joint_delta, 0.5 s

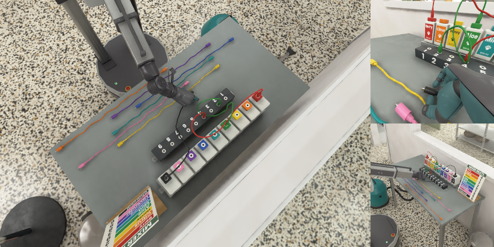R joints 10 68 156 52 -55 -43, 700 42 0, -16 49 -86, 95 31 0, 8, tips 17 29 104, 18 66 105, 7 37 87, -8 31 78, -18 32 70. Torso joints 662. Base. Camera 1008 -258 948, -20 18 -96, 61 79 2

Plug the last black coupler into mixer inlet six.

R500496501502503496495t500505500i501496499m500499499r500500499l501500500 B500500500
